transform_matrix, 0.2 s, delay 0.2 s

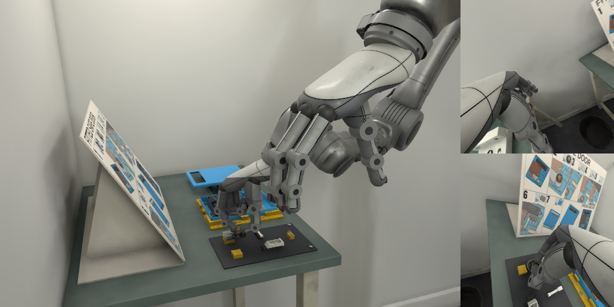R 652 -256 48, 14 13 -98, 66 -75 0, 0, tips 18 39 122, 19 61 124, 7 47 73, -11 45 64. L 673 50 252, 0 0 -100, -100 0 0, 104, tips 9 10 133, 25 -112 135, 6 -113 135, -11 -113 131. Base. Camera 924 383 410, -36 -89 -29, -92 39 -4
right matrix: 0.734 0.663 0.144 0.652 0.651 -0.748 0.125 -0.256 0.191 0.002 -0.982 0.048; gripper: 0.000; thumb: 0.018 0.039 0.122; index: 0.019 0.061 0.124; middle: 0.007 0.047 0.073; ring: -0.011 0.045 0.064
left matrix: 0.000 -1.000 -0.002 0.673 -1.000 0.000 0.001 0.050 -0.001 0.002 -1.000 0.252; gripper: 0.104; thumb: 0.009 0.010 0.133; index: 0.025 -0.112 0.135; middle: 0.006 -0.113 0.135; ring: -0.011 -0.113 0.131
base: 0.000 0.000 0.000

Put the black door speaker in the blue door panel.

right matrix: 0.864 0.475 0.167 0.605 0.466 -0.880 0.089 -0.329 0.190 0.001 -0.982 0.054; thumb: 0.019 0.042 0.121; index: 0.019 0.058 0.122; ring: -0.011 0.045 0.065
left matrix: 0.000 -1.000 -0.001 0.673 -1.000 0.000 0.002 0.049 -0.002 0.001 -1.000 0.252
